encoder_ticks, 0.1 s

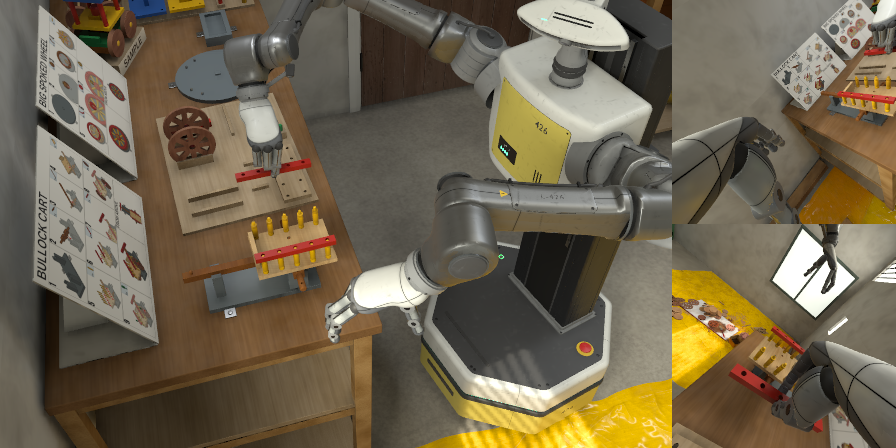R joints 103 70 -84 99 130 -57 -34, 645 -182 181, 5 2 -100, 22 98 3, 2, tips 16 37 134, 18 62 135, 7 49 68, -11 46 61. L joints -52 146 70 78 128 -59 -4, 688 320 293, 0 0 -100, -86 52 0, 104, tips 9 10 133, 25 -112 135, 7 -113 135, -11 -113 131. Torso joints 542. Base. Camera 996 826 1174, -29 -60 -74, -88 47 -3
3221,2848,1097,3175,3526,1396,1666,2,16,37,134,18,62,135,7,49,68,-11,46,61,1452,3707,2839,2933,3505,1372,2002,104,9,10,133,25,-112,135,7,-113,135,-11,-113,131,542,0,0,2048

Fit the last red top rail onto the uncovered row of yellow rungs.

3252,2765,1083,3150,3502,1435,1731,0,21,75,115,25,26,114,7,48,68,-11,46,60,1452,3707,2839,2934,3505,1373,2003,104,9,10,133,25,-112,135,7,-113,135,-11,-113,131,543,0,0,2048
